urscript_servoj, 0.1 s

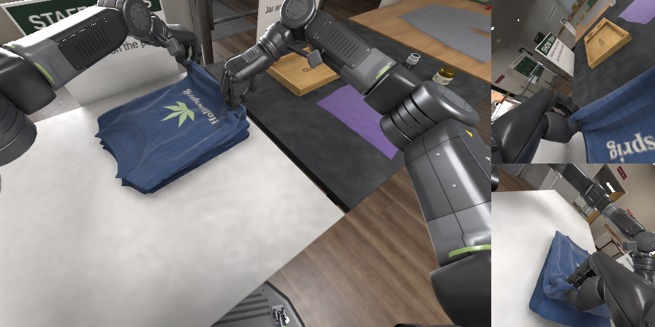R joints 92 26 -70 63 124 -82 -74, 570 -57 109, 0 26 -97, -32 91 24, 4, tips 13 31 124, 22 49 125, 2 50 127, -12 49 122, -28 49 109. L joints 104 15 -93 46 99 -41 -21, 763 56 109, 28 -2 -96, -66 72 -21, 2, tips 18 -39 124, 27 -57 125, 8 -56 127, -13 -50 121, -28 -52 109. Torso joints 179. Base. Head -9 46. Camera 157 -12 449, 56 -10 -82, -15 -99 3
servoj([1.6123, 0.4555, -1.2205, 1.1053, 2.1611, -1.4353, -1.2946]) # right
rq_move(245) # right
set_thumb([0.013, 0.031, 0.124]) # right
set_index([0.022, 0.049, 0.125]) # right
set_middle([0.002, 0.050, 0.127]) # right
set_ring([-0.012, 0.049, 0.122]) # right
set_little([-0.028, 0.049, 0.109]) # right
servoj([1.8094, 0.2583, -1.6207, 0.8102, 1.7345, -0.7230, -0.3651]) # left
rq_move(249) # left
set_thumb([0.018, -0.039, 0.124]) # left
set_index([0.027, -0.057, 0.125]) # left
set_middle([0.008, -0.056, 0.127]) # left
set_ring([-0.013, -0.050, 0.121]) # left
set_little([-0.028, -0.052, 0.109]) # left
set_torso([0.179])
set_base([0.000, 0.000, 0.0000])
set_head([-0.1512, 0.7980])

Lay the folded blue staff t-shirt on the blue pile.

servoj([1.5826, 0.4519, -1.2200, 1.0782, 2.1497, -1.4426, -1.3323]) # right
rq_move(255) # right
set_thumb([0.020, 0.074, 0.102]) # right
set_index([0.018, 0.025, 0.113]) # right
set_middle([0.005, 0.036, 0.119]) # right
set_ring([-0.012, 0.047, 0.121]) # right
set_little([-0.028, 0.050, 0.109]) # right
servoj([1.7785, 0.2357, -1.6217, 0.7846, 1.7170, -0.6968, -0.3607]) # left
rq_move(255) # left
set_thumb([0.021, -0.078, 0.102]) # left
set_index([0.020, -0.038, 0.116]) # left
set_middle([0.005, -0.041, 0.119]) # left
set_little([-0.028, -0.053, 0.110]) # left
set_base([0.000, 0.000, -0.0002])
set_head([-0.1535, 0.7982])
